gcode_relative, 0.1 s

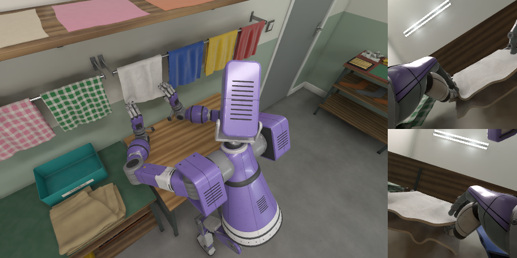R 643 10 389, 74 37 55, -60 0 80, 26, tips 15 28 123, 21 67 125, 4 71 125, -12 68 122. L 635 190 366, 79 -6 61, 61 -4 -79, 0, tips 14 -42 124, 22 -49 125, 3 -47 125, -13 -47 122. Base. Camera -171 398 1052, 52 -41 -75, -60 -80 2

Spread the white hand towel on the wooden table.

T1 G91 G1 X-0.3 Y-0.1 Z-0.4 A0.0 B0.0 C0.0 S0.0
T1 M100 (thumb) 1.2 9.9 -6.7
T1 M100 (index) -0.3 -6.3 -3.0
T1 M100 (middle) 0.0 -3.6 -2.5
T1 M100 (ring) 0.0 -1.3 0.1
T2 G91 G1 X0.0 Y0.0 Z0.0 A0.0 B0.0 C0.0 S0.1
